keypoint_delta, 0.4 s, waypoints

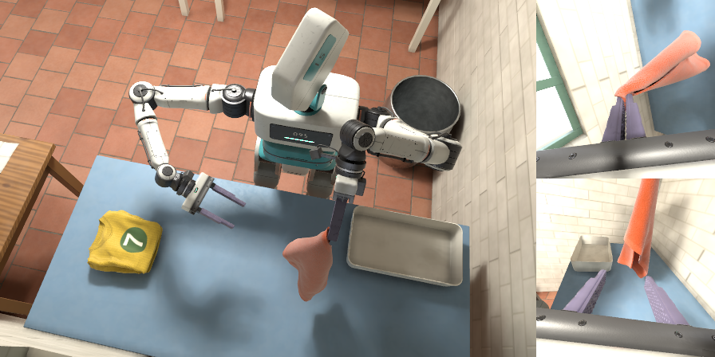R -96 1234 419, 86 32 -40, -42 0 -91, 72. L 170 954 272, -14 71 -69, 22 70 68, 4. Base. Camera 1536, 1 91 41, 100 -1 0

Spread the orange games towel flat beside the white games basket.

R533526454497504513514504520 L500500500501503503499497497 B500500500
